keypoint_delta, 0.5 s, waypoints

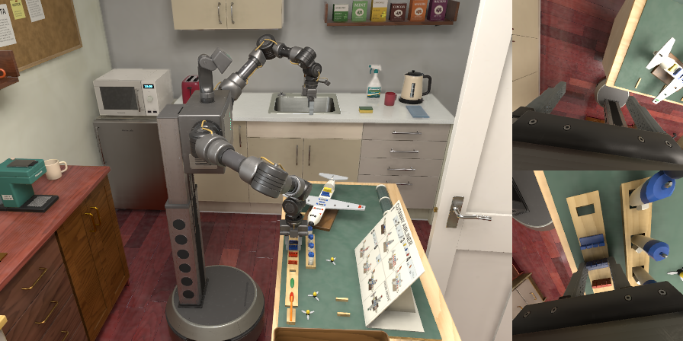R 128 1046 1324, 0 100 -1, 100 0 -7, 38. L 270 696 2027, 0 100 0, -6 0 -100, 110. Base. Camera 1080, -1 46 89, 100 2 0

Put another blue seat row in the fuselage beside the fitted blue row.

R501484501508500499491500500 L500500500 B500500500
